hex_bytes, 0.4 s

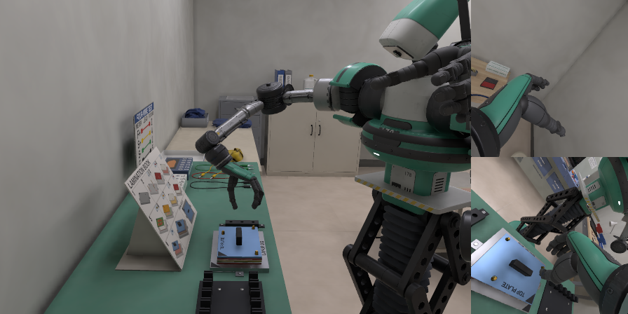R 35 462 1144, 6 97 -24, 100 -5 6, 42, tips 15 18 125, 21 76 126, 3 76 126, -13 76 122, -28 79 110. L 206 38 484, -93 29 -24, -22 8 97, 96, tips 15 12 123, 21 -106 124, 4 -106 125, -13 -107 122, -28 -104 102. Base. Camera 623, 0 26 96, 100 -2 0

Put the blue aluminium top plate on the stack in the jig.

done
